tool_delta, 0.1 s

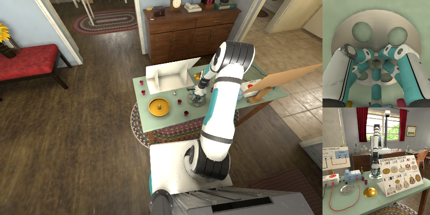R 300 820 602, 0 100 0, 77 0 63, 24, tips 0 -19 145, 18 -6 144, 12 16 145, -12 17 145, -19 -7 145. Base. Camera 837, 0 85 53, 100 0 0

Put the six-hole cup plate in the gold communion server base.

R501497487500500498485t500512494i485505491m490486491r510484491l517508491
